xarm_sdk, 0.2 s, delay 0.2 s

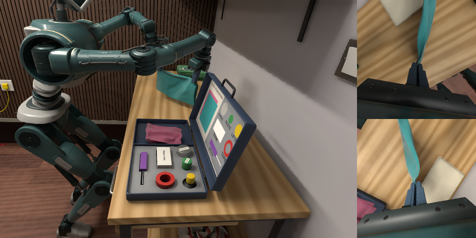R 592 -24 158, -6 31 -95, 70 69 18, 3. L 434 138 160, 32 -7 -95, -70 -69 -19, 3. Base. Camera 374 -997 474, 14 87 -47, 99 -11 8
right.set_servo_cartesian([591.5, -23.9, 157.9, 169.1, -15.2, 137.5])
right.set_gripper_position(22)
left.set_servo_cartesian([433.7, 138.3, 159.8, -168.9, -15.3, -48.7])
left.set_gripper_position(25)
base.move(0.0, 0.0, 0.0)

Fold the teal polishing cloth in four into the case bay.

right.set_servo_cartesian([562.4, -52.6, 125.0, 161.8, -14.2, 139.3])
right.set_gripper_position(0)
left.set_servo_cartesian([403.1, 109.6, 126.3, -161.5, -14.6, -50.6])
left.set_gripper_position(0)
